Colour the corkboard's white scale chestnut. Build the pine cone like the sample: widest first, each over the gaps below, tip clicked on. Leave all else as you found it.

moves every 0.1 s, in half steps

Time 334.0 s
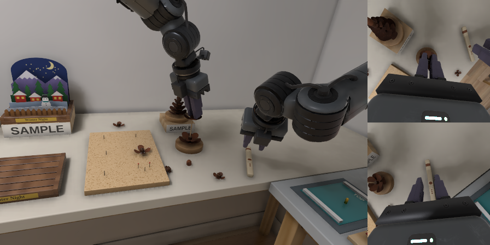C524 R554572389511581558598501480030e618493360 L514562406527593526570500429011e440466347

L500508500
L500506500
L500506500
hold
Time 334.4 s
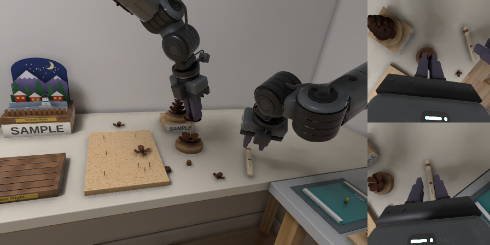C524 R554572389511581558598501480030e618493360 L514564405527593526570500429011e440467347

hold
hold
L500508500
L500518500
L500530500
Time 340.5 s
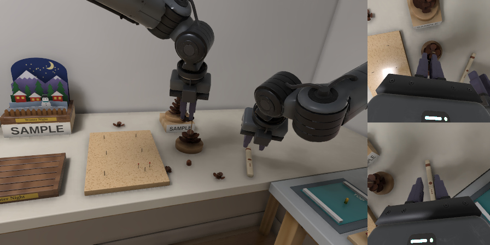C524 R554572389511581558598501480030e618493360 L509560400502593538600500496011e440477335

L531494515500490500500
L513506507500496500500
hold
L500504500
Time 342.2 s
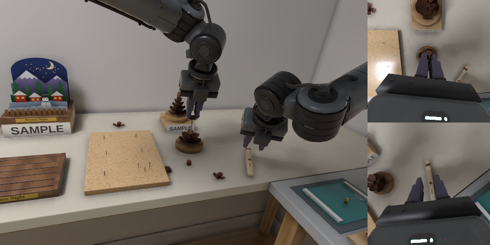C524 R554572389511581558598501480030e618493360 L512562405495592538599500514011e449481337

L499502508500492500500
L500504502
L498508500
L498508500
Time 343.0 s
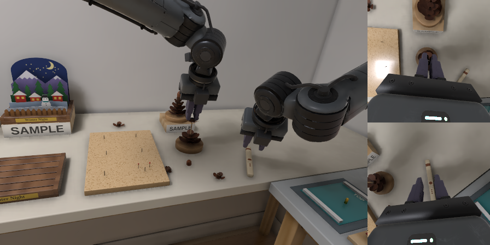C524 R554572389511581558598501480030e618493360 L512564406494592538598500518011e450481338

L500512500
L500524500
L500536500
L500540500
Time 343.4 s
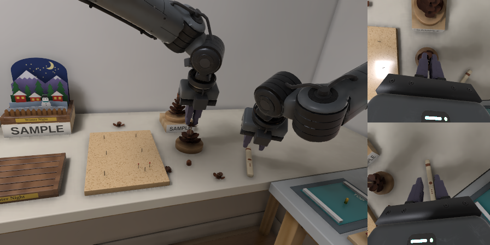C524 R554572389511581558598501480030e618493360 L512569406494592538598500518011e451481338

L500532500
L500520500500500500508
L500510500
hold
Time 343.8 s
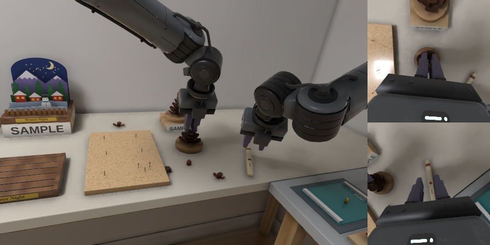C524 R554572389511581558598501480030e618493360 L512574407494592538598500518013e453481339

hold
L500498500
L500486500
L500472500
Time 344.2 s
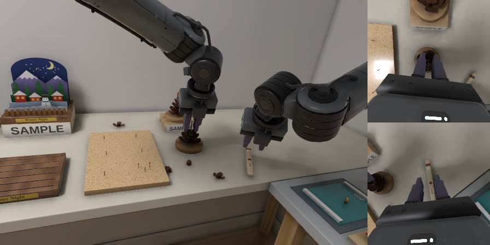C524 R554572389511581558598501480030e618493360 L512572406494592538598500518019e453481339

L496450502500498500500
L488436505500496500503
L454456518500484500500
L421490532500472500500
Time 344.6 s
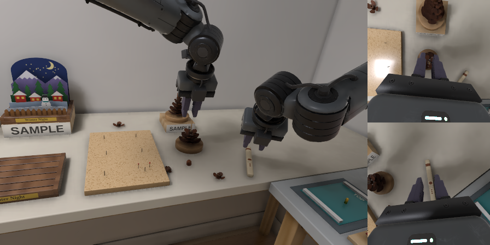C524 R554572389511581557598501480030e618493360 L507562408492592538597499523019e448481337

L405512536498468500500
L401520538498466500500
L401524538500466500500
L403524538500466500500
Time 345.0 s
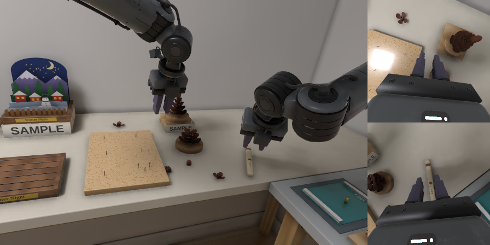C524 R554572389511581558598501480030e618493360 L489565415484593534590500544022e445480337

L403524538500466502500
L403524538500466502500
L405524536500466500500
L409522535500468500500
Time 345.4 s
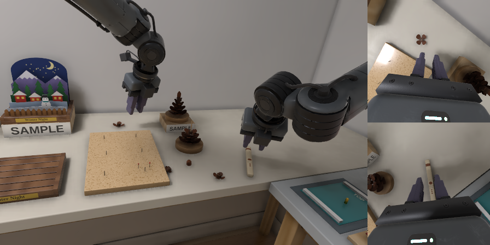C524 R554572389511581558598501480030e618493360 L467570423475593528575500566022e447478340

L427522528500474500500
L450522520500482500500
L475522510
L492522503
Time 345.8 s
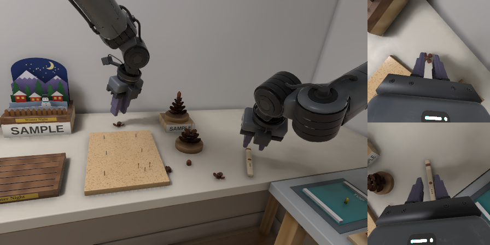C524 R554572389511581558598501480030e618493360 L453575429471593523563500578022e452475346

L500514500
L500504500500498500500
hold
hold
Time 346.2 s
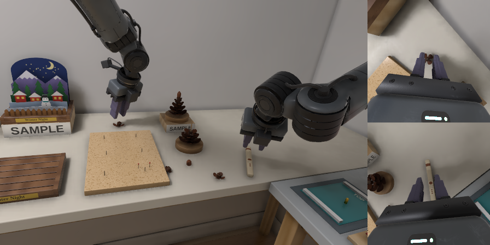C524 R554572389511581558598501480030e618493360 L452578429471593523562500578022e454475346

hold
L498510500
L494520502
L496524504
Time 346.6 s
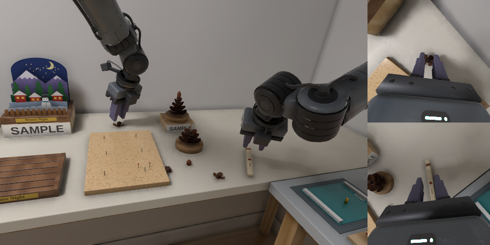C524 R554572389511581557598501480030e618493360 L452581429471593523562500578022e456475347

L496522502
L498518502
L498514500502498502500
L500508500
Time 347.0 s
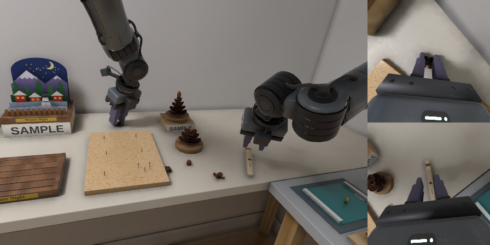C524 R554572389511581558598501480030e618493360 L451584430470593523562500579022e461475350

L500504498500500500500
L500500500
hold
L500500500500500500487
hold
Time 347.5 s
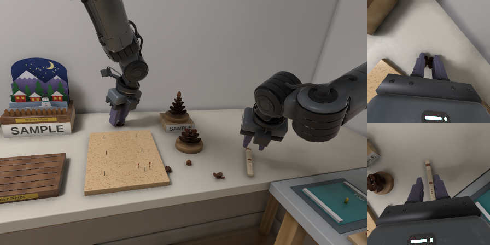C524 R554572389511581558598501480030e618493360 L451585429470593523562500579022e462475350

hold
hold
hold
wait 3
L500490502
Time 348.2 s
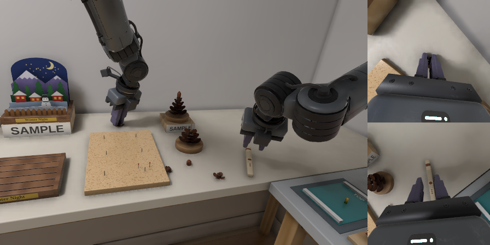C524 R554572389511581558598501480030e618493360 L451585429470593523562500579011e462475350

L502478500500502500500
L514472495498512498500
L533474485496528498500
L558472475494548498500
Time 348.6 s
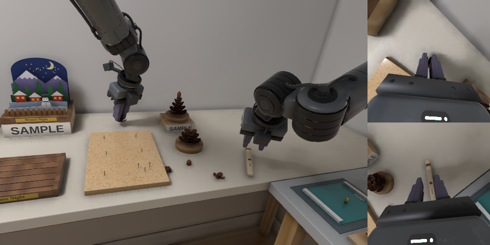C524 R554572389511581558598501480030e618493360 L455579428474593525570500572011e453476345

L577472464492562495500
L588472459490570495500e456500472
L592470459490574495500
L594470459494576496500
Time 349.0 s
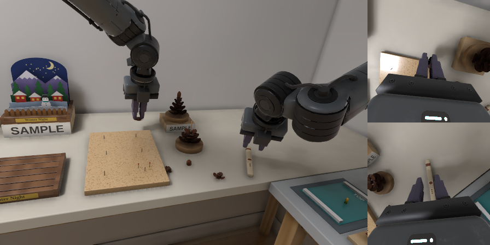C524 R554572389511581557598501480030e618493360 L473573420490595528596501529011e442476340

L591468461498574496500
L592468457500574496500
L594468459504574496500
L592468459506574496500
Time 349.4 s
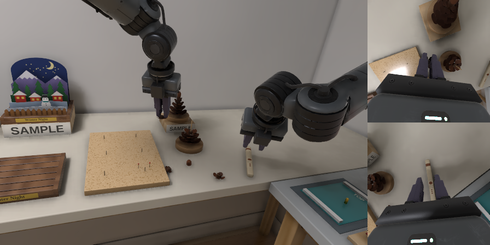C524 R554572389511581557598501480030e618493360 L493566411509595530596500473011e437472339

L587468461508572495500
L575474466508560495500
L556482474506546496500
L533496485502528498500
